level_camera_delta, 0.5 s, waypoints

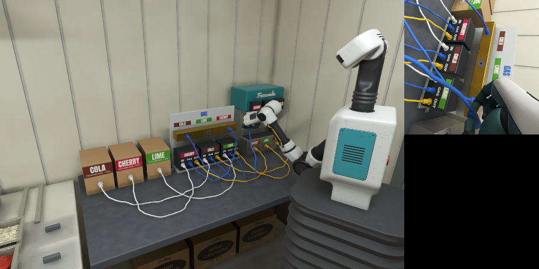R 273 481 1389, 15 68 72, -99 7 14, 3, tips 19 34 106, 18 59 108, 7 45 62, -10 43 56, -22 42 51. Base. Camera 753, 0 35 94, 100 0 0

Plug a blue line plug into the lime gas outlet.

R329494514490444506497t501515492i504485491m500500500r500500500l501500501
